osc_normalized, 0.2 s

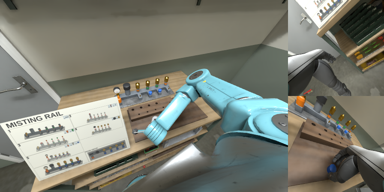R 313 -222 883, 0 0 -100, 67 -74 0, 35, tips 15 22 124, 24 72 125, 6 72 125. L 150 400 754, 0 0 -100, -100 0 0, 96, tips 15 12 123, 21 -106 124, 4 -106 125. Base. Head -30 46. Camera 117 -40 1432, 61 -35 -71, -50 -87 0

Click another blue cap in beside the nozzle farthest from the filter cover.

[0.004, -0.001, -0.037, 0.000, 0.000, 0.000, 0.27, 0.000, 0.000, 0.000, 0.000, 0.000, 0.000, 0.000, 0.000, 0.000, 0.000, 0.000, 0.000, 0.000, 0.000, 0.000, -1.00, 0.000, 0.000, 0.000, 0.000, 0.000, 0.000, 0.000, 0.000, 0.000, 0.000, 0.000, 0.000, 0.000, 0.000]
